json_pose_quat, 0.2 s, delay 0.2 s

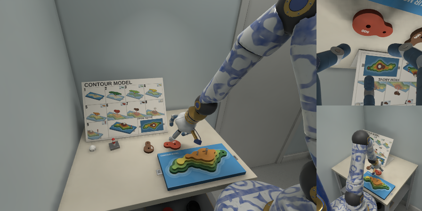R 512 158 82, 54 19 -82, 14 94 31, 64, tips 0 -40 147, 34 20 147, -35 20 147. Base. Camera -49 376 529, 86 -21 -46, -23 -97 1
{"arm": {"position": [0.512, 0.158, 0.082], "rotation": [0.270, 0.110, 0.947, 0.132], "gripper": 0.064, "thumb": [0.000, -0.040, 0.147], "index": [0.034, 0.020, 0.147], "middle": [-0.035, 0.020, 0.147]}, "base": [0.000, 0.000, 0.000]}

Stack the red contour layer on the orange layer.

{"arm": {"position": [0.512, 0.157, 0.075], "rotation": [0.235, 0.114, 0.958, 0.117], "index": [0.035, 0.020, 0.147]}}
